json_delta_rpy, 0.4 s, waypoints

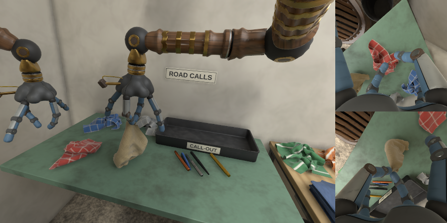R 490 67 215, 1 8 -100, 100 -6 0, 0, tips 0 -10 175, 115 0 177, 0 9 175, -116 0 177. L 427 437 158, 0 0 -100, -18 98 0, 29, tips 0 25 179, 146 0 157, 0 -24 179, -146 0 157. Base. Camera -42 -196 485, 90 22 -36, 26 -96 6

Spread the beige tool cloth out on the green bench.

{"right": {"position": {"x": -7.8, "y": 24.8, "z": 64.2}, "rotation": {"roll": 4.5, "pitch": -0.7, "yaw": 6.1}, "thumb": {"thumb_x": 0.0, "thumb_y": 3.8, "thumb_z": -2.1}, "index": {"index_x": 0.1, "index_y": -0.1, "index_z": -0.1}, "middle": {"middle_x": 0.1, "middle_y": -6.3, "middle_z": -4.3}, "ring": {"ring_x": 0.3, "ring_y": 0.0, "ring_z": 0.1}}, "left": {"position": {"x": 0.1, "y": -0.1, "z": 0.1}, "rotation": {"roll": 0.1, "pitch": -0.2, "yaw": 0.3}, "thumb": {"thumb_x": 0.0, "thumb_y": -0.4, "thumb_z": 0.3}, "index": {"index_x": 0.3, "index_y": 0.0, "index_z": 0.7}, "middle": {"middle_x": 0.0, "middle_y": -0.4, "middle_z": 0.2}, "ring": {"ring_x": -0.2, "ring_y": 0.0, "ring_z": 0.2}}, "base": {"forward": -0.2, "left": -0.6, "turn_left": 0.0}}
